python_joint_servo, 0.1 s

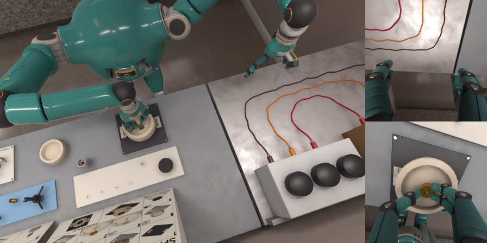R joints 141 48 -93 118 111 -76 168, 382 -20 65, -1 -4 -100, 28 -96 4, 16, tips 0 -17 144, 12 17 146, -12 15 146. L joints 57 133 -24 98 -51 92 -84, 388 483 207, 0 0 -100, 0 -100 0, 126, tips 0 75 145, 12 -74 147, -12 -74 147. Torso joints 348. Base. Camera 727 82 840, -35 8 -93, 29 96 -3
right.servo_j([2.468, 0.843, -1.618, 2.057, 1.940, -1.334, 2.938])
right.gripper.move(0.016)
right.move_thumb(0.000, -0.017, 0.144)
right.move_index(0.012, 0.017, 0.146)
right.move_middle(-0.012, 0.015, 0.146)
left.servo_j([0.990, 2.325, -0.411, 1.714, -0.897, 1.603, -1.458])
left.gripper.move(0.126)
left.move_thumb(0.000, 0.075, 0.145)
left.move_index(0.012, -0.074, 0.147)
left.move_middle(-0.012, -0.074, 0.147)
torso.move(0.348)
base.move(0.000, 0.000, 0.000)

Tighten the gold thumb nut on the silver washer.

right.servo_j([2.468, 0.844, -1.618, 2.058, 1.941, -1.333, 2.943])
right.gripper.move(0.002)
right.move_thumb(0.000, 0.010, 0.129)
right.move_index(0.012, -0.006, 0.136)
right.move_middle(-0.012, -0.008, 0.135)
